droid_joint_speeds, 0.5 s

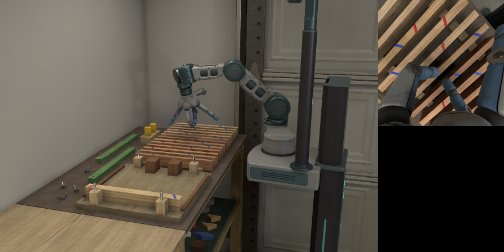R joints 73 -94 42 62 66 83 -139, 511 -109 122, -15 -18 -97, -10 98 -16, 15, tips 0 -17 156, 123 0 138, 0 17 155, -124 0 139. Torso joints 583. Base. Camera -253 1741 679, 38 -88 -27, -92 -39 -1

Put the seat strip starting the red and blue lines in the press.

[0.42, -0.35, 0.21, -0.34, -0.11, 0.05, 0.04, 0.86, 0.000, -0.007, 0.004, 0.000, 0.000, 0.000, 0.000, 0.008, 0.005, -0.003, 0.000, -0.002, 0.000, 0.000, 0.000, 0.000]
